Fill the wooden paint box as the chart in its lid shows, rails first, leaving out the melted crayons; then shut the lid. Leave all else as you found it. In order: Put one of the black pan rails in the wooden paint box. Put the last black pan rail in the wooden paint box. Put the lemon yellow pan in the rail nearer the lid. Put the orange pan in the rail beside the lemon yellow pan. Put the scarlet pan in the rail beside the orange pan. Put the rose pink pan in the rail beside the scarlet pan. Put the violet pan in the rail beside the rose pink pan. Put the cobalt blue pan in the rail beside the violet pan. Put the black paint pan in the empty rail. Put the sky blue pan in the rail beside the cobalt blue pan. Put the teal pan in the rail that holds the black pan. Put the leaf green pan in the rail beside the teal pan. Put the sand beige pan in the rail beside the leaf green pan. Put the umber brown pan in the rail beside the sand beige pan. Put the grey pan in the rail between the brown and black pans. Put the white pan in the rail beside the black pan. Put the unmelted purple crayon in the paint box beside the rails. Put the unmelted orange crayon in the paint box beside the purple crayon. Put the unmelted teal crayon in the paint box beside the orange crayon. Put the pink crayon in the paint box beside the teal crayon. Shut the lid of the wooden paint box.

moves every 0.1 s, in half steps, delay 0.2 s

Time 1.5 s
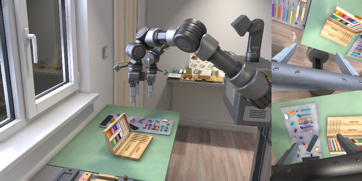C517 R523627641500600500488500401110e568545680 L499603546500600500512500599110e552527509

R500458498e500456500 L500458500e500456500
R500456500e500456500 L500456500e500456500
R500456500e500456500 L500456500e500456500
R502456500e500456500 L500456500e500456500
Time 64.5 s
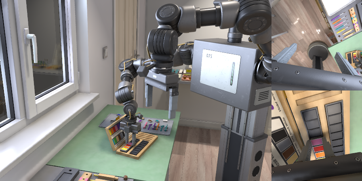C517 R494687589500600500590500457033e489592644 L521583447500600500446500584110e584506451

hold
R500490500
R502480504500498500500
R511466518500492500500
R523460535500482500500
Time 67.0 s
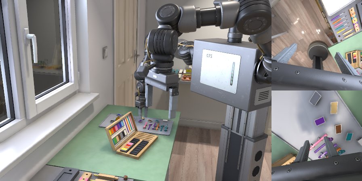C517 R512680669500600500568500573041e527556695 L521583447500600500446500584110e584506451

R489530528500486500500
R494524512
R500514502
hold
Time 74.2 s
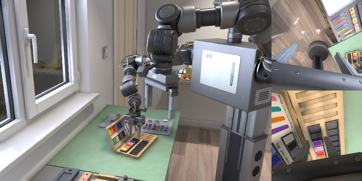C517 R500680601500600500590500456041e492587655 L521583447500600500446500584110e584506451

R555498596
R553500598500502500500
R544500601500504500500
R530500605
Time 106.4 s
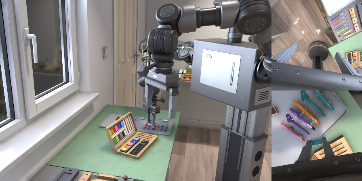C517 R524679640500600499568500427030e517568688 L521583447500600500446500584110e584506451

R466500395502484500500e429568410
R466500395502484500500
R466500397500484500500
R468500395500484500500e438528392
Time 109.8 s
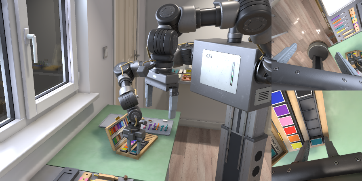C517 R499687567500600500591500458041e483592620 L521583447500600500446500584110e584506451

R504472512500498500500
R511462534500492500500
R520464561500486500500
R529478589500478500500
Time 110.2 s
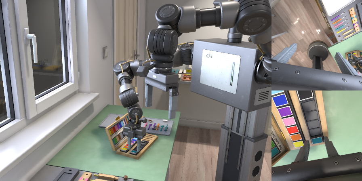C517 R500684569500600500591500458041e482590621 L521583447500600500446500584110e584506451

R536490607502474500500e515482594
R538498617502472498500e526482605
R538500615500472498500e536482611
R538500615500472500500
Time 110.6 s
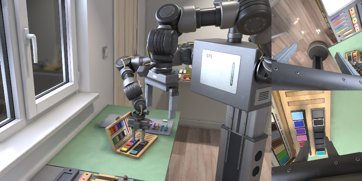C517 R506679587499600500596500473041e484586636 L521583447500600500446500584110e584506451

R538500615500472500500
R538500615500472500500
R534500615500472500500
R528498615500472500500
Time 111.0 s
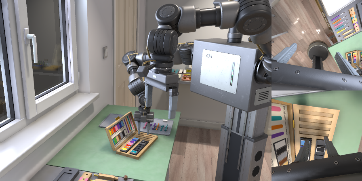C517 R514679610500600500600500493041e493583659 L521583447500600500446500584110e584506451

R514500616500472500500
R500500618500470500500
R480500613500470500500
R462498609500470500500
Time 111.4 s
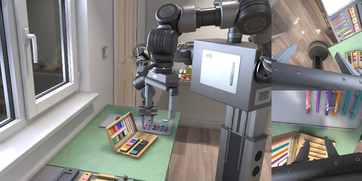C517 R518680634500600500599500512041e509573681 L521583447500600500446500584110e584506451

R446498604500472500500
R437500600500472500500
R431500598500472502500e529480517
R431500598500470502500e520488513
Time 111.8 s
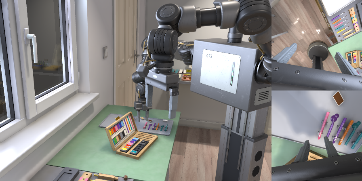C517 R510679656500600500595500532041e523562692 L521583447500600500446500584110e584506451

R429498597500470500500e510496506
R429498597502472500500
R429502595502472500500
R433506590500474502500
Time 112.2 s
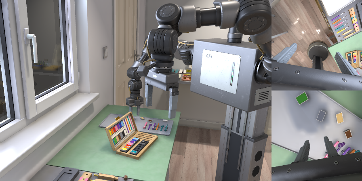C517 R496679676500600499586500550041e527559695 L521583447500600500446500584110e584506451

R443514580500476502500
R456526564502482502500
R471532541502488500500
R485530521
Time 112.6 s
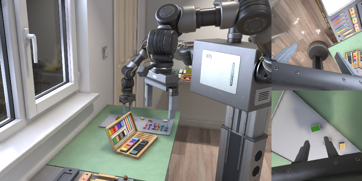C517 R484681693500600499576500565041e523561693 L521583447500600500446500584110e584506451

R494518506
hold
hold
R502500498
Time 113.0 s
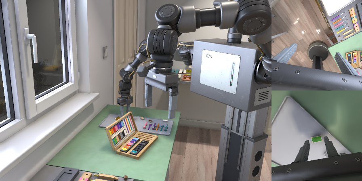C517 R481686697500600500574500567041e519566689 L520583447500600500446500584110e584506451

hold
R500500500500498500500
R500500500
R500506500500500500500
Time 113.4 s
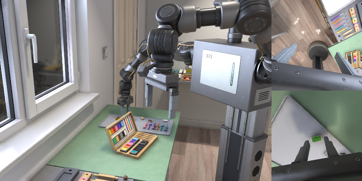C517 R481687697500600500574500567041e519566689 L521583447500600500446500584110e584506451

R500520498
R500526498
R500522498
R500514500
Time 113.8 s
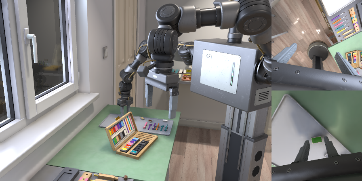C517 R481689697500600500574500568041e518567689 L521583447500600500446500584110e584506451

hold
hold
hold
R500500500500500500487
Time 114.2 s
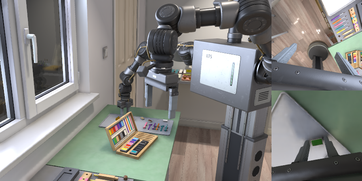C517 R481692697500600500574500568041e516570687 L521583447500600500446500584110e584506451

hold
hold
hold
R502492500
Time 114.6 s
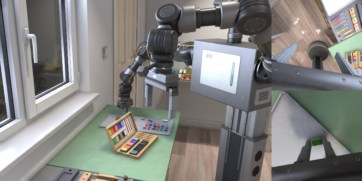C517 R481692697500600500574500568031e516570687 L521583447500600500446500584110e584506451

R502484500
R504466494500502500497
R509448484500506500500
R527444461500512500500
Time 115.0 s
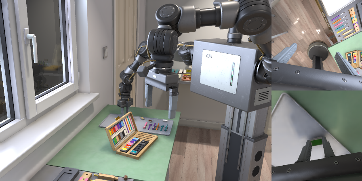C517 R481690697500600500574500568030e517569688 L521583447500600500446500584110e584506451

R548456436500520500500
R561476416500524500500
R567490408498528500500e525486515
R567498406498528500500e514500510
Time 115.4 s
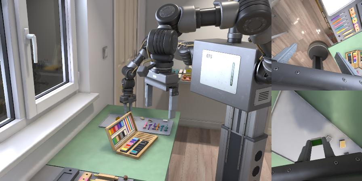C517 R488680687500600500580500559030e523561693 L521583447500600500446500584110e584506452

R569500406498528500500
R569500406500528498500
R571500405500528498500
R567500406500528500500
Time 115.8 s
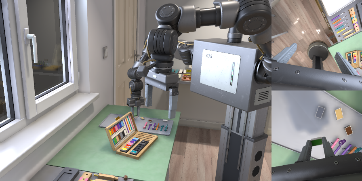C517 R501679668499600500590500543030e527559695 L521583447500600500446500584110e584506451

R565500404498528500500
R554500398498530498500
R540500395500530498500
R524502389500528500500
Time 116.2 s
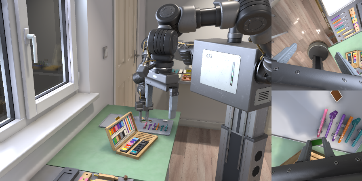C517 R514679649500600500597500524030e522562692 L521583447500600500446500584110e584506451

R508502386500528500500
R490500384500528500500e413560405
R476498385500530498500e414548391
R468498389500530498500e424538387
